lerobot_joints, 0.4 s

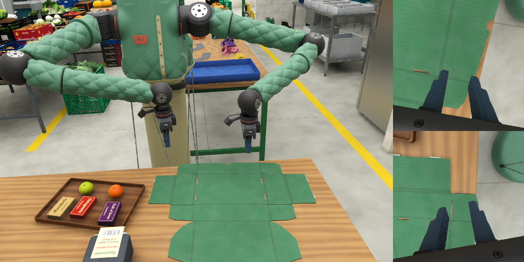R joints 87 21 -108 117 -102 75 -4, 567 78 158, 0 0 -100, -98 -21 0, 30. L joints 48 73 -69 122 69 -79 -46, 577 408 112, 0 0 -100, -100 8 0, 30. Torso joints 801. Base. Camera 1626 214 778, -88 -1 -48, 2 100 -6
{"right_j1.pos": 86.7, "right_j2.pos": 21.4, "right_j3.pos": -107.6, "right_j4.pos": 116.8, "right_j5.pos": -101.8, "right_j6.pos": 74.6, "right_j7.pos": -4.4, "right_grip.pos": 28, "left_j1.pos": 47.5, "left_j2.pos": 72.9, "left_j3.pos": -69.1, "left_j4.pos": 122.0, "left_j5.pos": 68.9, "left_j6.pos": -79.5, "left_j7.pos": -45.7, "left_grip.pos": 27, "t1.pos": 800.8, "forward.pos": 0.0, "left.pos": 0.0, "turn_left.pos": 0.0}

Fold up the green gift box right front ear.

{"right_j1.pos": 79.2, "right_j2.pos": 19.8, "right_j3.pos": -111.1, "right_j4.pos": 113.4, "right_j5.pos": -110.6, "right_j6.pos": 71.9, "right_j7.pos": 12.8, "right_grip.pos": 28, "left_j1.pos": 44.1, "left_j2.pos": 70.0, "left_j3.pos": -71.0, "left_j4.pos": 119.0, "left_j5.pos": 64.3, "left_j6.pos": -76.0, "left_j7.pos": -44.9, "left_grip.pos": 27, "t1.pos": 801.7, "forward.pos": -0.1, "left.pos": 0.2, "turn_left.pos": 0.0}
